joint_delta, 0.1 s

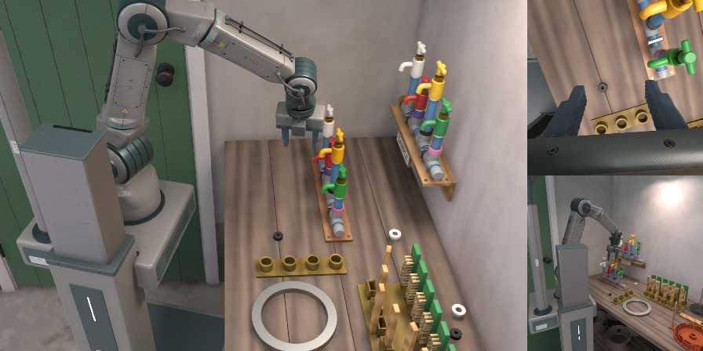R joints 106 11 35 114 10 52 -82, 223 -399 1061, 26 0 -96, 7 -100 2, 59. Torso joints 523. Base. Camera -893 -564 1898, 75 17 -64, 23 -97 1

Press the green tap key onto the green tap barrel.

R522438500545543519460500
